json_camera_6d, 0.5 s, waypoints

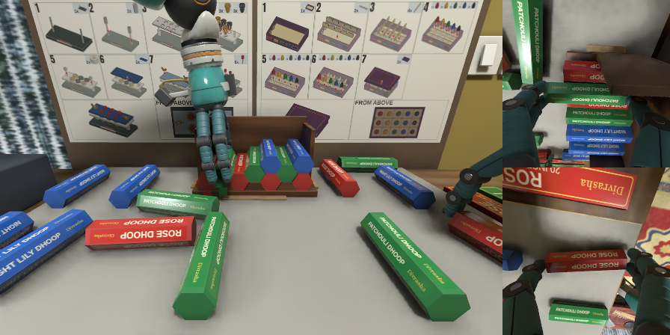R 278 74 226, 1 94 35, 20 35 -92, 120, tips 0 -69 146, 12 68 147, -12 68 147. L -47 -15 389, 16 92 35, 1 -35 94, 110, tips 0 63 146, 12 -64 147, -12 -64 147. Base. Head 0 21. Camera 192, 0 -94 -35
{"right": {"position": [0.278, 0.074, 0.226], "rotation": [0.980, -0.076, 0.185, 0.200, 0.345, -0.917], "gripper": 0.120, "thumb": [0.000, -0.069, 0.146], "index": [0.012, 0.068, 0.147], "middle": [-0.012, 0.068, 0.147]}, "left": {"position": [-0.047, -0.015, 0.389], "rotation": [-0.987, 0.143, 0.067, 0.012, -0.354, 0.935], "gripper": 0.110, "thumb": [0.000, 0.063, 0.146], "index": [0.012, -0.064, 0.147], "middle": [-0.012, -0.064, 0.147]}, "base": [0.000, 0.000, 0.000], "head": [0.001, 0.361]}

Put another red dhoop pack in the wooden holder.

{"right": {"position": [0.279, 0.077, 0.227], "rotation": [0.980, -0.076, 0.186, 0.201, 0.346, -0.916], "gripper": 0.098, "thumb": [0.000, -0.058, 0.148], "index": [0.012, 0.061, 0.148], "middle": [-0.012, 0.060, 0.148]}, "left": {"position": [-0.048, -0.022, 0.389], "rotation": [-0.987, 0.133, 0.086, 0.012, -0.476, 0.879], "gripper": 0.117, "thumb": [0.000, 0.066, 0.146], "index": [0.012, -0.067, 0.147], "middle": [-0.012, -0.068, 0.147]}, "base": [0.000, 0.000, 0.000], "head": [0.000, 0.358]}
